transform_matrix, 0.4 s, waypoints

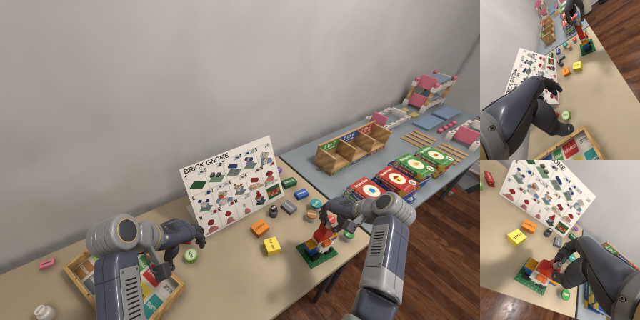R 507 -372 197, 2 2 -100, 94 34 3, 24, tips 15 28 124, 23 67 125, 7 67 125, -10 42 57, -22 41 51. L 440 79 265, 0 0 -100, -62 79 0, 75, tips 15 -2 124, 24 -92 125, 6 -92 125, -10 -41 66, -21 -40 59. Base. Camera 117 -14 853, 75 -12 -65, -15 -99 0
right matrix: -0.341 0.940 0.021 0.507 0.940 0.340 0.023 -0.372 0.015 0.028 -1.000 0.197; gripper: 0.024; thumb: 0.015 0.028 0.124; index: 0.023 0.067 0.125; middle: 0.007 0.067 0.125; ring: -0.010 0.042 0.057; little: -0.022 0.041 0.051
left matrix: -0.785 -0.619 -0.002 0.440 -0.619 0.785 0.001 0.079 0.001 0.002 -1.000 0.265; gripper: 0.075; thumb: 0.015 -0.002 0.124; index: 0.024 -0.092 0.125; middle: 0.006 -0.092 0.125; ring: -0.010 -0.041 0.066; little: -0.021 -0.040 0.059
base: 0.000 0.000 0.000

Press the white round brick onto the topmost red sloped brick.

right matrix: -0.340 0.940 0.022 0.498 0.940 0.340 0.022 -0.391 0.013 0.029 -0.999 0.234; gripper: 0.062; thumb: 0.015 0.008 0.124; index: 0.024 0.086 0.125; middle: 0.007 0.086 0.125; ring: -0.010 0.040 0.065; little: -0.021 0.039 0.058
left matrix: -0.785 -0.619 -0.001 0.439 -0.619 0.785 0.002 0.079 0.000 0.002 -1.000 0.265; index: 0.024 -0.091 0.125
